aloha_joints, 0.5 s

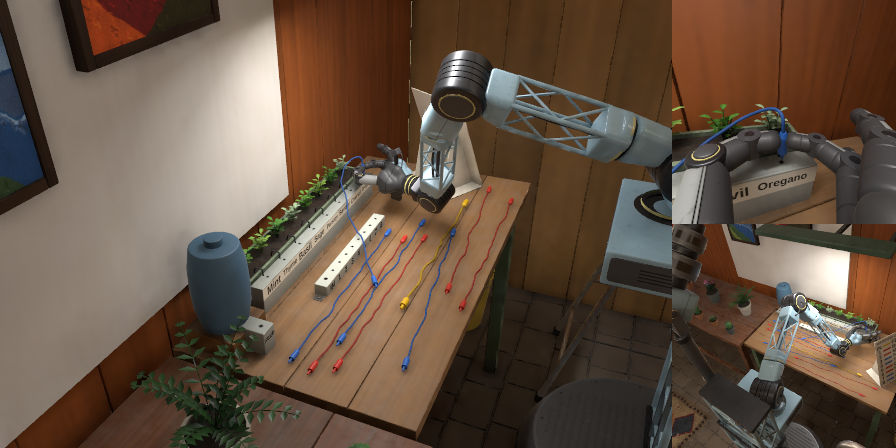R joints -19 67 -33 110 20 -73 116, 895 -176 917, 95 -30 0, -30 -95 1, 4, tips 0 -16 157, 30 95 176, 0 12 159, -30 95 176. Torso joints 509. Base. Camera 168 1403 1750, 40 -76 -51, -90 -44 -3
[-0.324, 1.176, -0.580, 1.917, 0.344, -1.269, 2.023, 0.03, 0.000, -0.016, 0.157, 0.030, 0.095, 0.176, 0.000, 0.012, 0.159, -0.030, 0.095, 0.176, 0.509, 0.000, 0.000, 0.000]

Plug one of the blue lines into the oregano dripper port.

[-0.316, 1.198, -0.569, 1.900, 0.353, -1.277, 2.019, 0.00, 0.000, -0.004, 0.150, 0.030, 0.095, 0.176, 0.000, -0.008, 0.146, -0.030, 0.095, 0.176, 0.509, 0.000, 0.000, 0.000]
